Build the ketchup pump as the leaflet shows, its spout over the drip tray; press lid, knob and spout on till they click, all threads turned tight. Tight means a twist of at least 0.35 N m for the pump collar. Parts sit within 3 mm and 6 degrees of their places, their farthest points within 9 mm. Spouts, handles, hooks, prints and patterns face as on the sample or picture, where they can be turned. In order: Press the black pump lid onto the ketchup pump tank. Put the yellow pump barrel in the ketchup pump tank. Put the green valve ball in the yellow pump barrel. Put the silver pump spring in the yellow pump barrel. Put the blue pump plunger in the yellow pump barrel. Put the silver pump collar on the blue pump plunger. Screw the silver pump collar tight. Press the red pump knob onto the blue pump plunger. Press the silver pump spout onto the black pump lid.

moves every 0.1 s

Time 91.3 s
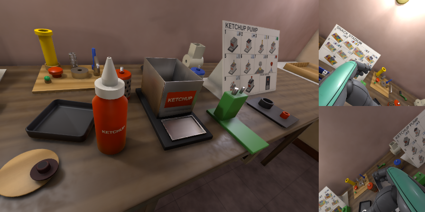C537 R534476310407537507518527595096t515488623i521606624m504606625r487607622l472604602e613528281 L408478267560537571579483442096t515512623i521394624m504394625r487393622l472396602e381535190 E474516

hold
R500497499 L500497499
R501492498e499494500 L501492498e501493498
R502486497501500500500e502487496 L501485497501500500500e503487495
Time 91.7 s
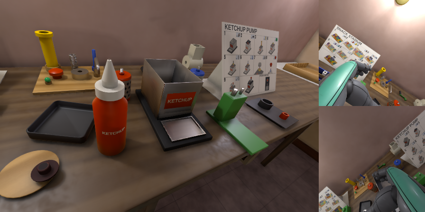C536 R533476311407537507517527595096t515488623i521606624m504606625r487607622l472604602e612529282 L407478268560537571579483442096t515512623i521394624m504394625r487393622l472396602e381536190 E474516

R502479496e504481492 L502479496e504480492
R501476496e503476492 L502476496e504476492
R500473498500500500500e498475499 L500474499e504474497
R499474500e498476499 L500474501500500501500e504474497
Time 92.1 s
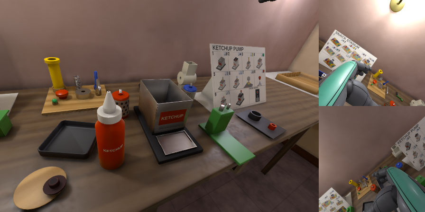C533 R530478316407536506516525595096t515488623i521606624m504606625r487607622l472604602e609533288 L405480272559536572580484442096t515512623i521394624m504394625r487393622l472396602e380539193 E474516

R500477501e502477494 L500477501e504476495
R501479500e503479492 L500479499e504479494
R501479500e504478491 L500479499e504478493
R500479500e504477492 L500479500e504478493
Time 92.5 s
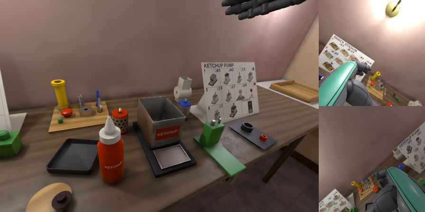C530 R527482322407536505515525596096t515488623i521606624m504606625r487607622l472604602e607536293 L402484277559537572580484443096t515512623i521394624m504394625r487393622l472396602e380542196 E474516

R499480500e504479492 L500481501e504479494
R499480501e504478492 L500480501e504479494
R500479501e503478493 L500480501e504478494
R500479500e502478495 L500480500e504478495
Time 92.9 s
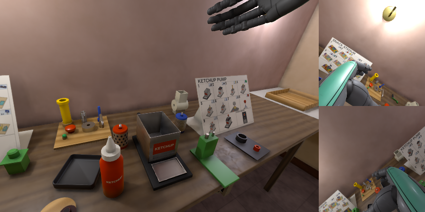C527 R524486328407536505515525596096t515488623i521606624m504606625r487607622l472604602e605539296 L399488282558537573581484443096t515512623i521394624m504394625r487393622l472396602e379545198 E474516

R500479500e501479495 L499480500e504478496
R500479501e501478496 L499479501e504478497
R500480501e501478495 L499479501e504478497
R499480501e501478496 L500480501e504478497
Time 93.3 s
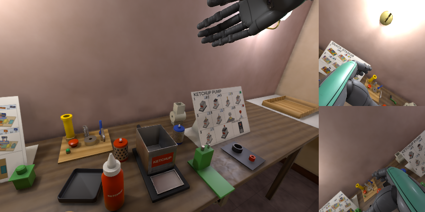C524 R521489334407537504514526596096t515488623i521606624m504606625r487607622l472604602e603541299 L396491287558537573581484444096t515512623i521394624m504394625r487393622l472396602e379548202 E474516

R499478501e499478497 L500479501500500499500e504478498
R499479502499500500500e499478498 L499480501e504478499
R499482502e501480496 L499483502499499500500e504480498
R499487502e504484493 L499488502e503483496
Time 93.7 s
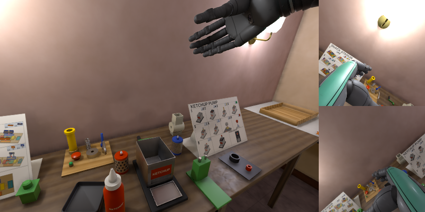C522 R518492339407537503514526595096t515488623i521606624m504606625r487607622l472604602e600544303 L393494292558537573581483444096t515512623i521394624m504394625r487393622l472396602e378550205 E474516

R500493501 L500493502e502490498
R500498501 L499498501
R500500501
hold
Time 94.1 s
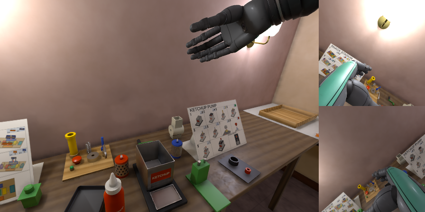C522 R517494340407537504514527595096t515488623i521606624m504606625r487607622l472604602e601543302 L393496293557537573581483445096t515512623i521394624m504394625r487393622l472396602e378550205 E474516

hold
hold
B501499499
B504493493
